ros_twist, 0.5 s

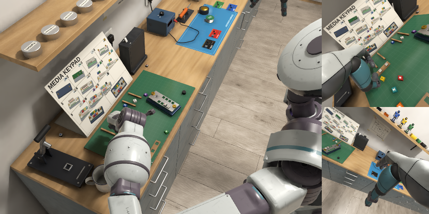R 327 -561 405, 0 0 -100, 100 -9 0, 119, tips 21 -14 152, 30 130 154, 6 130 155. L 715 127 72, 0 -1 -100, -94 33 -1, 10, tips 24 -37 133, 26 -80 136, 9 -54 92. Camera 262 696 1097, 27 -58 -77, -90 -43 1

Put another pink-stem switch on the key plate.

right_twist: {linear: {x: 0.000, y: 0.000, z: 0.000}, angular: {x: 0.00, y: 0.00, z: 0.00}}
right_gripper: {position: 0.119}
right_thumb: {thumb_x: 0.000, thumb_y: 0.000, thumb_z: 0.000}
right_index: {index_x: 0.000, index_y: 0.000, index_z: 0.000}
right_middle: {middle_x: 0.000, middle_y: 0.000, middle_z: 0.000}
left_twist: {linear: {x: 0.030, y: 0.088, z: -0.068}, angular: {x: 0.01, y: 0.01, z: 0.54}}
left_gripper: {position: 0.010}
left_thumb: {thumb_x: 0.000, thumb_y: 0.000, thumb_z: 0.000}
left_index: {index_x: 0.000, index_y: 0.000, index_z: 0.000}
left_middle: {middle_x: 0.000, middle_y: 0.000, middle_z: 0.000}
